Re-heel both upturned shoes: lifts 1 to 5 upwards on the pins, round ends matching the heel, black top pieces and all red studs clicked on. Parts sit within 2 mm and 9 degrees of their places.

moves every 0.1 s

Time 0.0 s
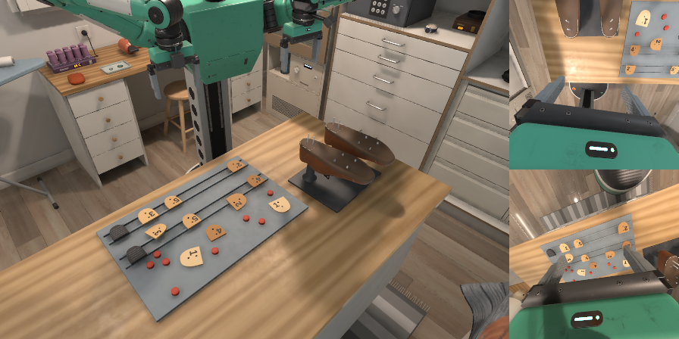C542 R444615467500600501585499553110e363549503 L535608499500600500416500446110e594568572

R502501499 L502501499
B501499505
B502497518
B504494536
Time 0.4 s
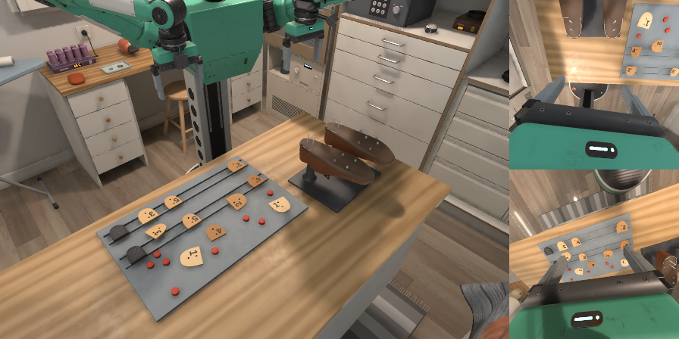C542 R448615465501600501583499556110e365549500 L538608501500600500418500443110e594567574

B507491552
B509490562
B510489569
B511490569
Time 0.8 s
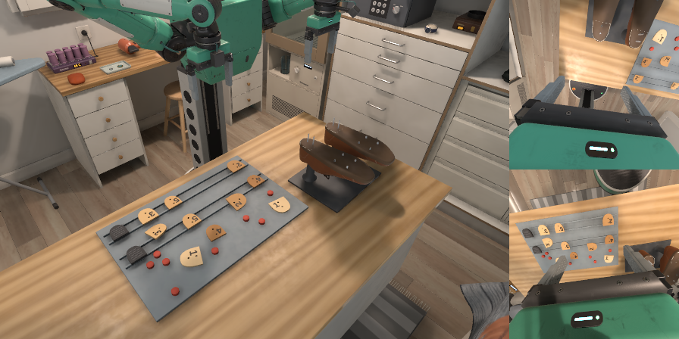C542 R473613464500600500571500570110e383550481 L556607515500600499430499429110e596568591

B511490562
L498505488 B509491547
R495501496 B505493532
B502497514
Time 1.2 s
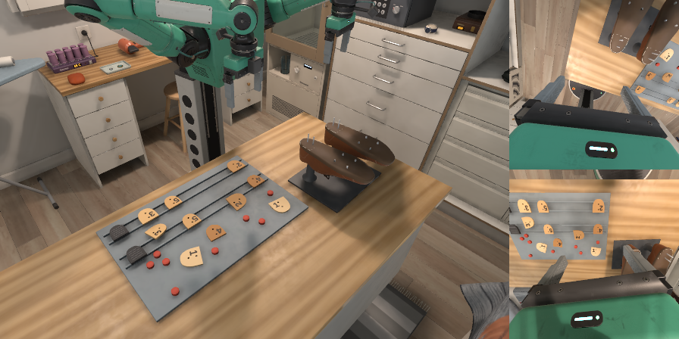C542 R492615459499600501562500579110e401552465 L567609520499600500439500421110e595567604

hold
hold
hold
hold
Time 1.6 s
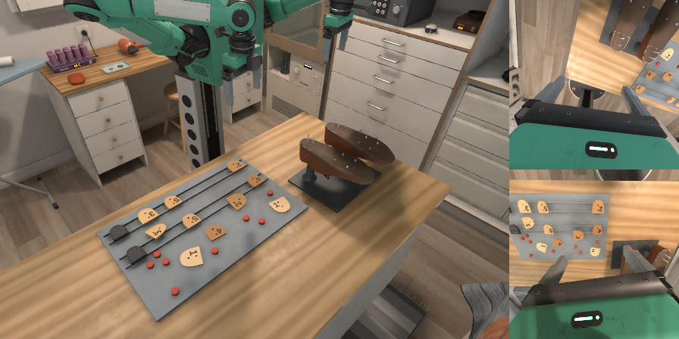C542 R491615460500600501562500579110e401552465 L566608521500600500439499421110e594567604

hold
hold
hold
hold
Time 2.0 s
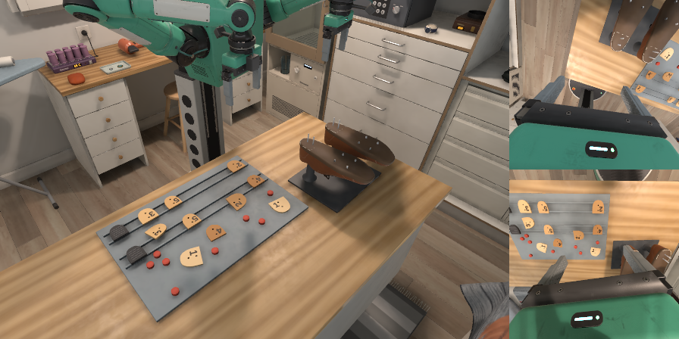C542 R491614460500600501562500579110e400552465 L566608521500600500439500421110e594567604

hold
hold
R502498496 L500501507
R505498494500500500464 L501501518
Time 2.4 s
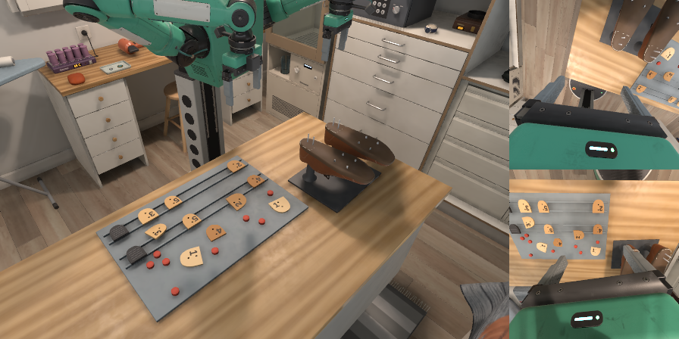C542 R491614459500600501562499579108e401552465 L566608523500600500439500421110e595567605

R511514489500502500500 L502501532
R517535484500505500500 L503501542
R520548480500507500500 L503501548e511499557
R521551479500507500500 L503501550e509500560
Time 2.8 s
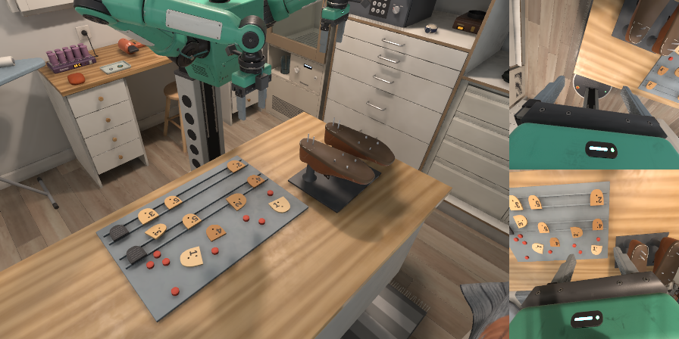C542 R498628453500600501567500574074e408553461 L567608542500600499439499421110e599568621

R520553478500507500500 L502501553e507503563
R521553479500507499500 L502501553e504505563
R521553479500507499500 L503501551e501507562
R521552479500507499500 L503501546e499509557
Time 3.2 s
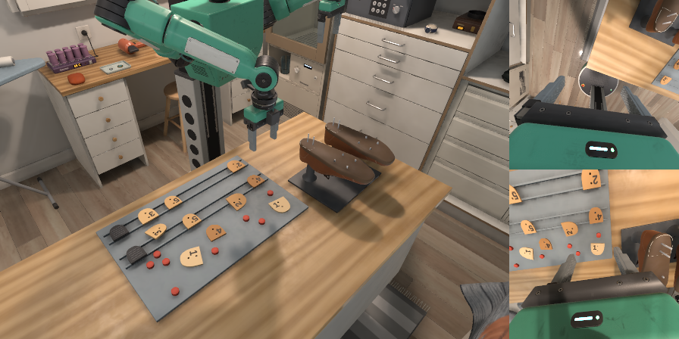C542 R506649445500600501574500567074e421557455 L568608564500600499439499421110e602570642

R521552479499507500500 L502501534e497507546
R521552479499507500500 L501501522
R521553479500507499500 L501501510
R520554479500507499500
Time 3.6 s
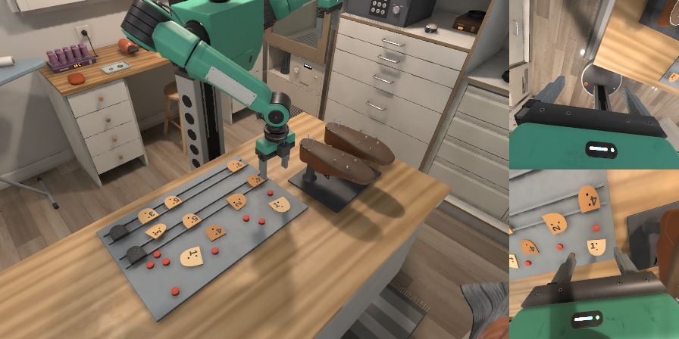C542 R514670438500600501581500559074e437565450 L569608573500600499439499421110e602572653

R517552482500506499500
R515549485500506499500
R510538490499504499500
R505526495499502500500
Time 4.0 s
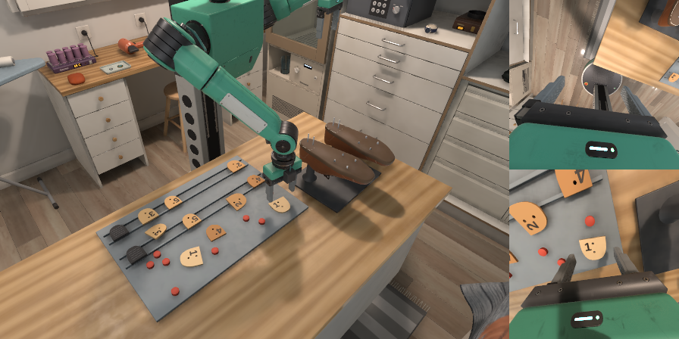C542 R519688433500600500585500553074e449575447 L569608573500600500439500421110e602572653

R502514498500501500500
R501506498 L500501498
hold
hold
hold
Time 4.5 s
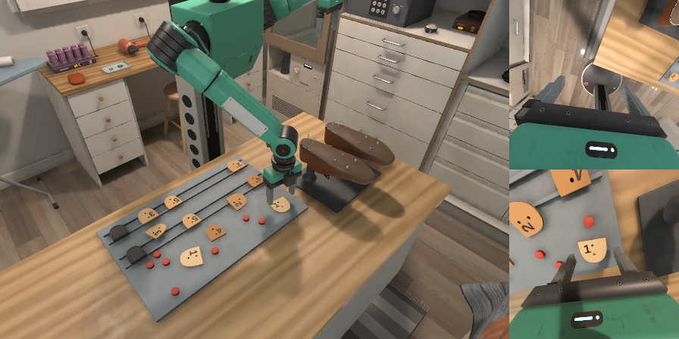C542 R519689433500600500585500553074e450577446 L569608573500600500439500421110e602572653

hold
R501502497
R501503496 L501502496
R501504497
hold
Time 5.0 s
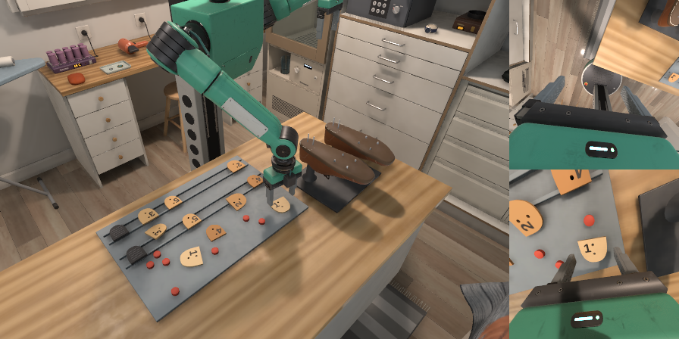C542 R519690432500600500585500553074e450578446 L569609572500600500439500421110e602572653

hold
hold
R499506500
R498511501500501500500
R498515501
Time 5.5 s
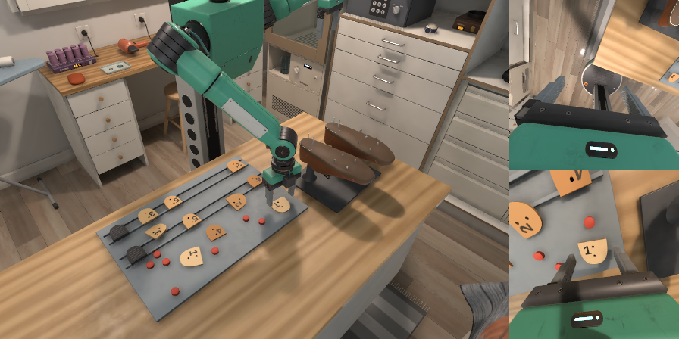C542 R518692433500600500585500553074e450578446 L569609572500600500439500421110e602572653

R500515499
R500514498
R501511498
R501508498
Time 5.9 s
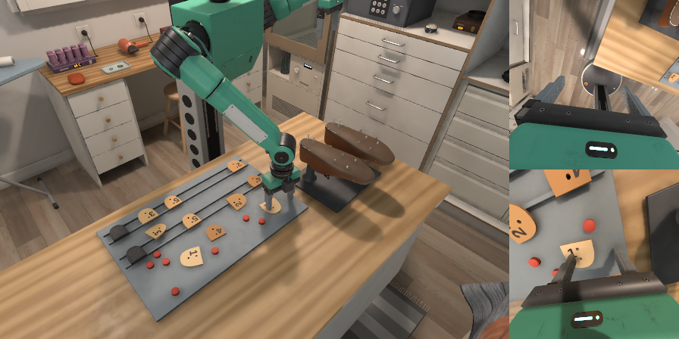C542 R518696433500600500585500552074e452580446 L569609572500600500439500421110e602572653

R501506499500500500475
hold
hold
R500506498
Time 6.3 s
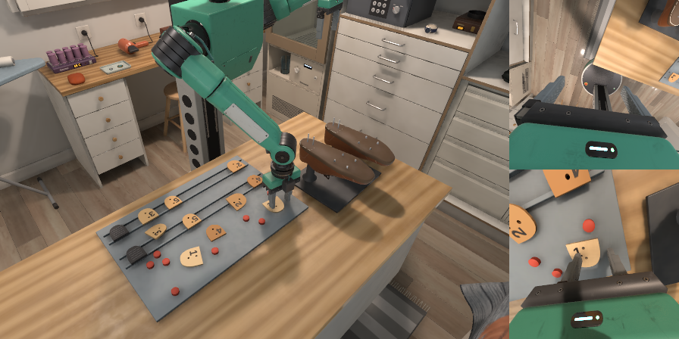C542 R518696433500600499585501552049e453580446 L569609572500600500439500421110e602572653

hold
hold
R500499498
R498491498501500499525
R492484498501498499500
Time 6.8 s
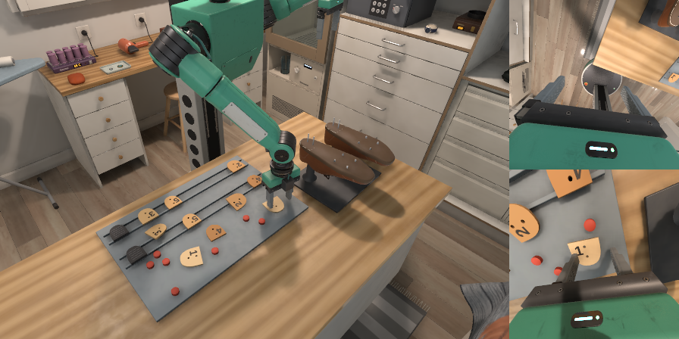C542 R517693433500600500585500552072e451579446 L569609572500600500439500421110e602572653

R486483499501497500500
R487496500501497500500
R493509499
R498512498
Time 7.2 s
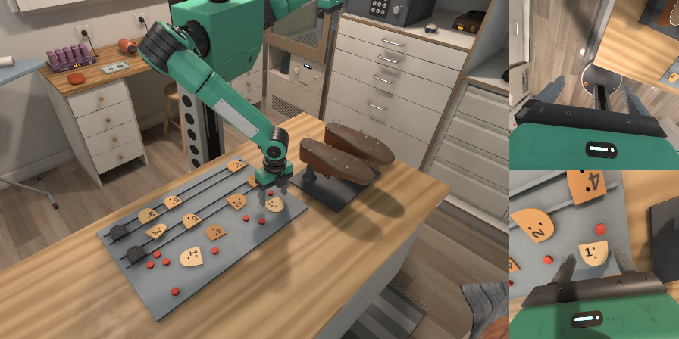C542 R513692434500600501583499555074e445577445 L569608572500600500439500421110e602572653

hold
hold
hold
R501507498499500500500
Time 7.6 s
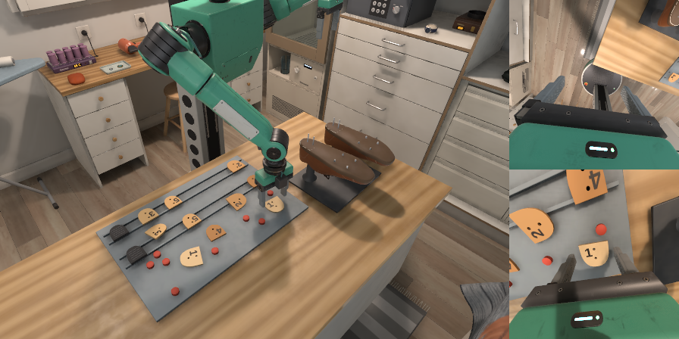C542 R513692434500600501583499555074e446578445 L569609572500600500439500421110e602572653

R501512498
R501514499
R501511498
R501507498
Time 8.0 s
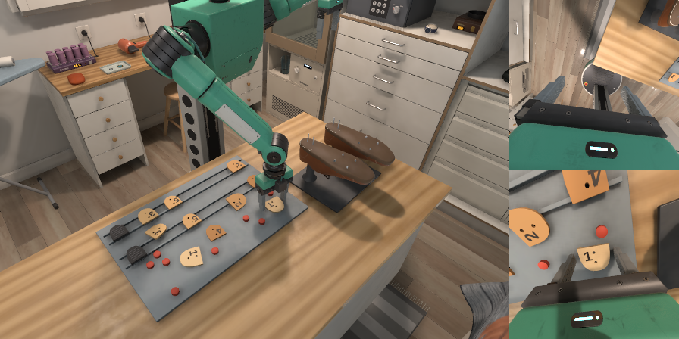C542 R513697433500600500583500555074e447580445 L569609572500600500439500421110e602572653

hold
hold
R501502498500500500475
R501503498
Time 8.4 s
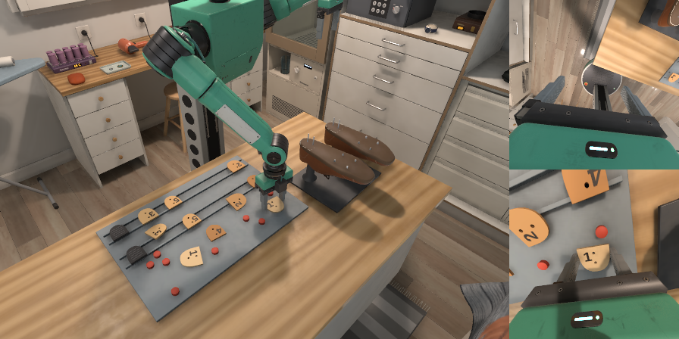C542 R513697434500600500583500555059e448580445 L569609572500600500439500421110e602572653

hold
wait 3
R500494498
R500485498500502500500
R501478499500514500500
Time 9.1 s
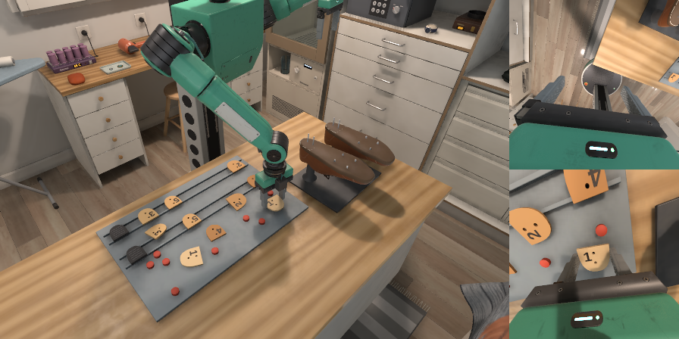C542 R513694433501600500584500554059e446578445 L569609572500600500439500421110e602572653

R500478499500527500500
R501479499501535500500
R500480499501538500500e489479507
R499480500501540500500e486481507
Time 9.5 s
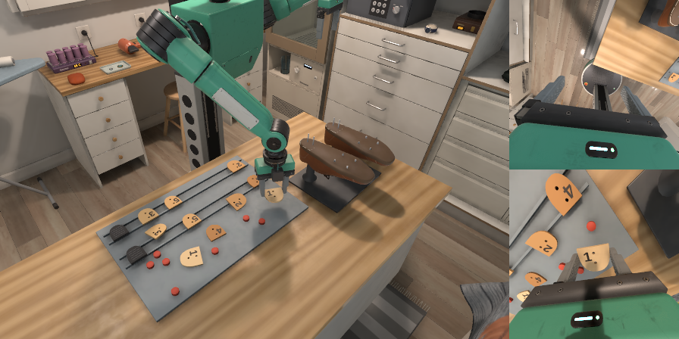C542 R513684434500600500599500512059e444571448 L569609572500600500439500421110e602572653

R498480501500540500500e482484505
R498480501500540500500e484482507
R498480502500540500500e484483507
R497481502501540500500e484483507
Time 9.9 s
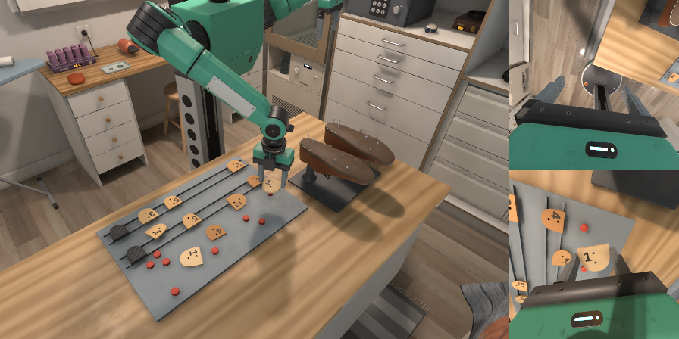C542 R511675435500600499590500455059e439567449 L569609572500600500439500421110e602572653

R497481502501540500500e484481508
R496481503500540500500e482485507
R497481504500540500500
R497481504500540500500e482485508
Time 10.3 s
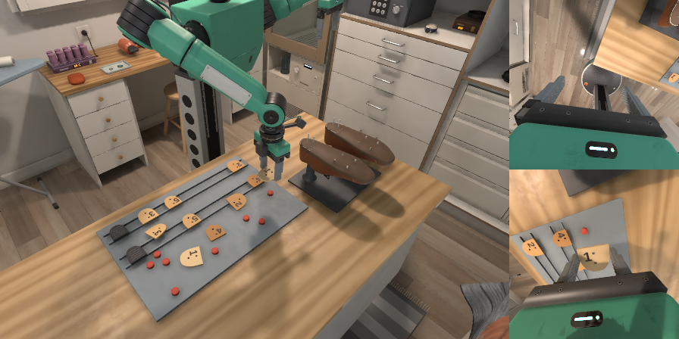C542 R510666437500600499550499414059e434563451 L569609572500600500439500421110e602572653

R496481504501540500500e482485508
R495481504501541500500e484482511
R495481504500540500500e482484510
R495482505500539500500e483485510
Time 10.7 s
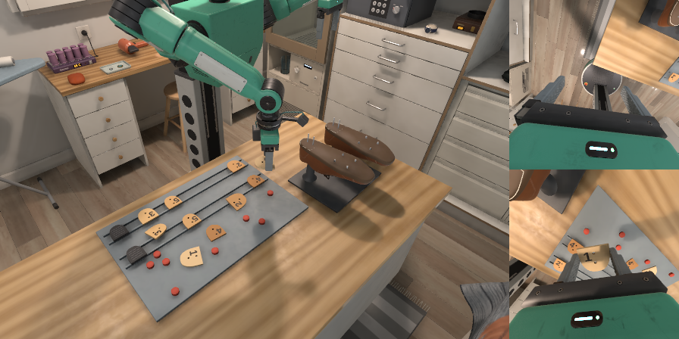C542 R508657439500600500495500400059e430559453 L569609572500600500439500421110e602572653

R495482505500540500500e484483511
R495482505501541500500e483486510
R495482505501540500500e483485511
R495482505500540500500e484484512
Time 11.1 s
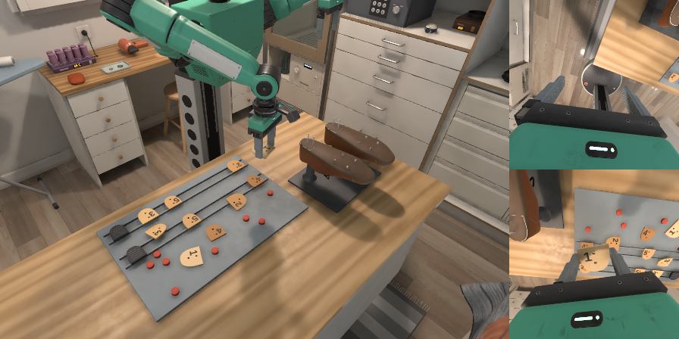C542 R506649442500600500441500419059e425555456 L569609572500600500439500421110e602572653

R495482505500539500500e483487511
R496482505501539500500e484486512
R496484504501535500500e488483515
R497488503500527500500e488488511
